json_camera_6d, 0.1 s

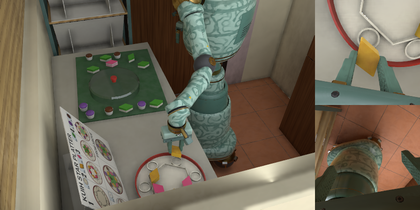R 162 -440 2032, -1 75 67, 56 -55 62, 110. L 71 175 1247, 0 74 67, -97 16 -17, 35. Base. Camera 1034, 0 -74 -67
{"right": {"position": [0.162, -0.440, 2.032], "rotation": [-0.827, -0.380, 0.414, 0.562, -0.547, 0.621], "gripper": 0.110}, "left": {"position": [0.071, 0.175, 1.247], "rotation": [0.232, 0.652, -0.721, -0.973, 0.156, -0.172], "gripper": 0.035}, "base": [0.000, 0.000, 0.000]}

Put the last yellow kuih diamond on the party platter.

{"right": {"position": [0.163, -0.440, 2.031], "rotation": [-0.827, -0.381, 0.413, 0.562, -0.547, 0.620], "gripper": 0.110}, "left": {"position": [0.072, 0.176, 1.246], "rotation": [0.232, 0.654, -0.720, -0.973, 0.155, -0.173], "gripper": 0.031}, "base": [-0.022, 0.020, 0.000]}
